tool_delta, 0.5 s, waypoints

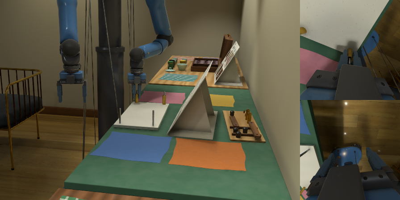R -331 410 1534, 0 100 0, -100 0 -7, 94. L -64 484 1900, 0 100 0, -100 0 -9, 17. Base. Camera 1338, 0 26 97, 100 -2 0

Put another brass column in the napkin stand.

R500500500 L500500500500500500523 B500500500
